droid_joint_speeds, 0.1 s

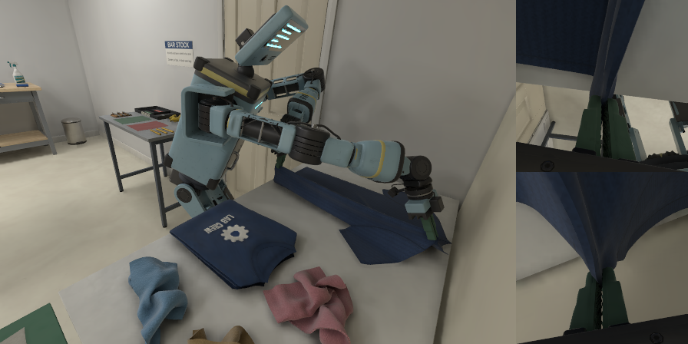R joints 109 25 -101 42 -108 60 -116, 755 -360 906, 43 -25 -87, 61 79 8, 4. L joints 131 3 -116 122 -73 65 71, 263 17 906, -16 15 -98, -60 -80 -3, 5. Torso joints 437. Base. Camera 342 -1012 1353, -15 89 -43, 98 19 4

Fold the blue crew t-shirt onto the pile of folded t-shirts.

[0.02, 0.02, -0.01, 0.06, -0.02, 0.02, 0.04, 1.00, 0.00, 0.01, 0.00, 0.00, 0.00, 0.00, -0.01, 0.94, 0.000, 0.000, 0.000, 0.00]
